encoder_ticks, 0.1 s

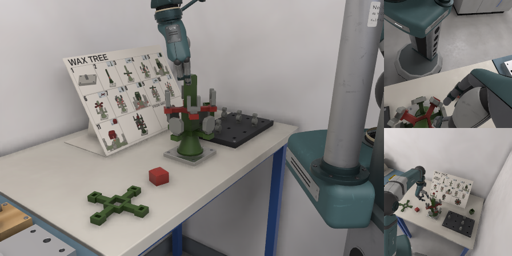R joints -63 25 84 82 -111, 310 407 1044, 52 -21 -83, -85 -2 -53, 13, tips 15 27 124, 15 67 126, 7 43 74. Torso joints 580. Base. Camera -572 439 1220, 94 -5 -34, -5 -100 1
1332,2334,3005,2986,783,13,15,27,124,15,67,126,7,43,74,580,0,0,2048

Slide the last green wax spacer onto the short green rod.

1332,2333,3005,2986,784,18,15,22,125,15,74,127,6,44,80,580,0,0,2048
